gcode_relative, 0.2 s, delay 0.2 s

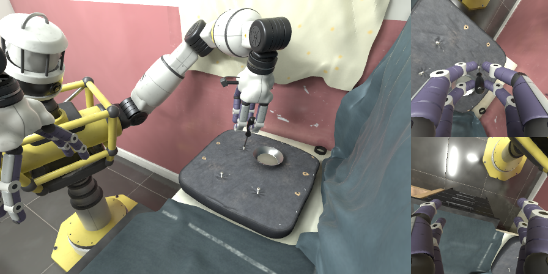R 479 -83 218, 0 0 -100, -58 81 0, 202, tips 29 -117 235, 29 116 235, -29 116 235, -29 -116 235. L 643 556 223, -24 10 -97, -75 61 25, 11, tips 29 19 235, 29 -18 235, -29 -22 235, -29 24 235. Camera 1106 -32 672, -62 53 -58, 65 76 0

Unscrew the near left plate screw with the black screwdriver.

T1 G91 G1 X0.1 Y0.1 Z0.0
T2 G91 G1 X0.1 Y0.1 Z0.0 A0.0 B0.0 C0.0 S11.8
